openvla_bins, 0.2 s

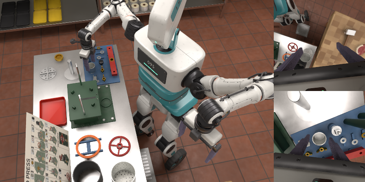R -298 -170 1763, -1 57 82, 32 -78 55, 72. L 219 210 1042, -1 57 82, 64 63 -43, 128. Base. Camera 1409, 1 -57 -82

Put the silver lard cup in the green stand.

128 134 136 128 128 128 144 128 128 128 128 128 128 255 128 128 128
